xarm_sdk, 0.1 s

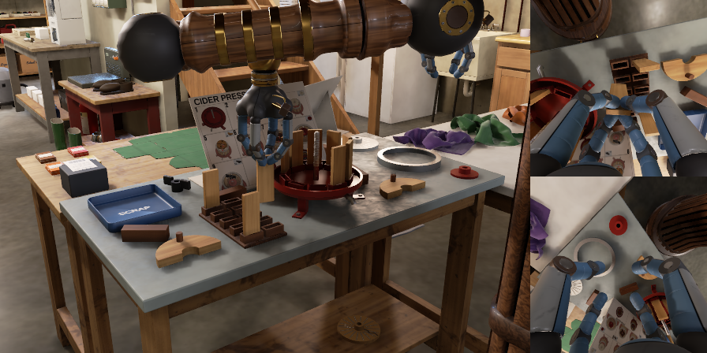R 497 -418 327, 0 0 -100, 0 100 0, 70, tips 0 -45 179, 44 0 179, 0 44 179, -44 0 179. L 541 227 186, 0 0 -100, -50 87 0, 13, tips 0 17 175, 14 5 174, -3 -15 175, -15 -4 175. Camera -432 1005 605, 73 -58 -35, -63 -78 -1
right.set_servo_cartesian([496.7, -417.9, 327.2, 180.0, 0.1, -179.9])
right.set_gripper_position(303)
right.move_thumb(0.0, -44.9, 178.7)
right.move_index(44.4, 0.0, 178.6)
right.move_middle(0.0, 44.4, 178.6)
right.move_ring(-44.4, 0.0, 178.6)
left.set_servo_cartesian([540.7, 227.1, 185.5, -180.0, 0.3, -150.0])
left.set_gripper_position(55)
left.move_thumb(0.0, 17.0, 175.4)
left.move_index(14.1, 4.5, 174.0)
left.move_middle(-2.6, -15.2, 174.6)
left.move_ring(-15.0, -4.1, 174.8)

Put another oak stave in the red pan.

right.set_servo_cartesian([497.1, -418.4, 327.3, 179.9, 0.1, -179.9])
right.set_gripper_position(304)
right.move_thumb(0.0, -45.2, 178.8)
right.move_index(44.3, 0.0, 179.3)
right.move_middle(0.0, 44.3, 179.3)
right.move_ring(-44.3, 0.0, 179.3)
left.set_servo_cartesian([534.0, 165.1, 202.8, -179.9, -0.3, -158.5])
left.set_gripper_position(0)
left.move_thumb(0.0, 5.5, 168.1)
left.move_index(0.2, -5.4, 164.9)
left.move_middle(2.5, 1.8, 164.6)
left.move_ring(2.0, 4.9, 163.8)
